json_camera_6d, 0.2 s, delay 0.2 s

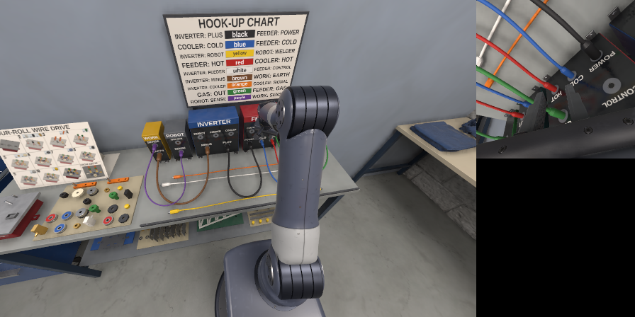R 150 -117 838, 15 32 94, -93 -28 24, 32. Base. Head -8 48. Camera 718, 0 -67 -74
{"arm": {"position": [0.150, -0.117, 0.838], "rotation": [-0.342, 0.905, -0.254, -0.928, -0.283, 0.240], "gripper": 0.032}, "base": [0.000, 0.000, 0.000], "head": [-0.140, 0.837]}

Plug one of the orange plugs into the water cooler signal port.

{"arm": {"position": [0.198, -0.116, 0.823], "rotation": [-0.573, 0.802, -0.166, -0.778, -0.469, 0.418], "gripper": 0.032}, "base": [0.000, 0.000, 0.000], "head": [-0.140, 0.837]}
